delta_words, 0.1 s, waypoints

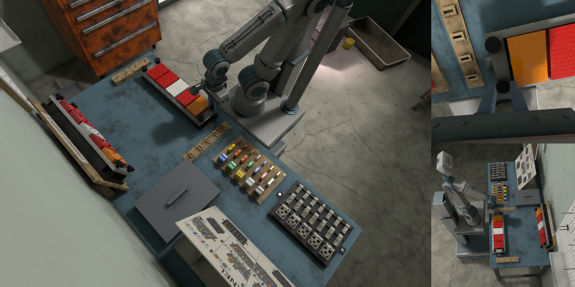R 29 795 593, 0 100 0, -62 0 79, 23. Base. Camera 873, 4 88 47, 100 -5 0

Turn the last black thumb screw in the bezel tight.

R up 1 near 1 cw 1 close 12 B500500500
